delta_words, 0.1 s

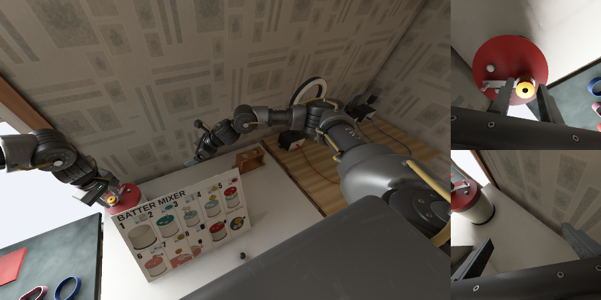R -141 520 458, -71 69 14, 20 0 98, 110. L -428 572 271, 0 100 0, -35 0 -94, 37. Base. Camera 743, 0 74 67, 100 0 0

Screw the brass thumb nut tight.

R right 0 L right 0 ccw 29 B500500500
